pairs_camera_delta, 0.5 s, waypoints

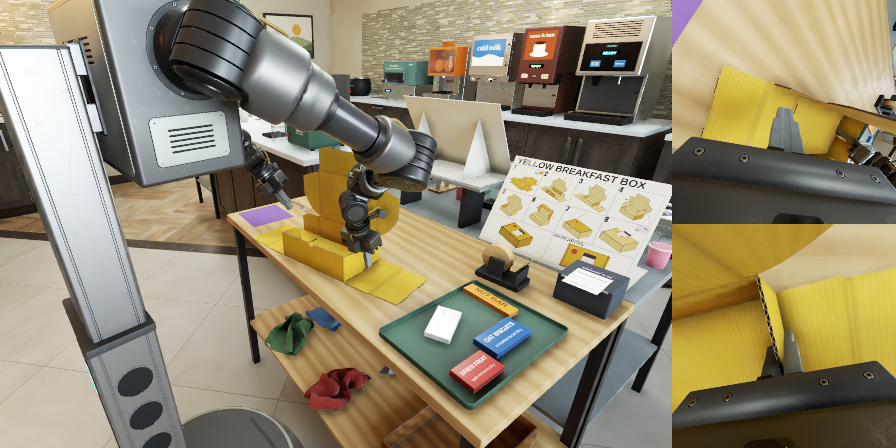R 91 114 1092, 22 78 59, 74 26 -62, 2. L -164 -63 1285, 57 77 29, 72 -30 -63, 0. Base. Camera 1349, -2 -91 -41

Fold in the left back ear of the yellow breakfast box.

R: position x=-1 y=+8 z=+4 rotation rx=-0.6 ry=-0.9 rz=+0.2 grip=-2 | L: position x=+33 y=+18 z=+67 rotation rx=-4.9 ry=+0.1 rz=-5.8 | base forward=+0 left=+0 turn_left=+0.0
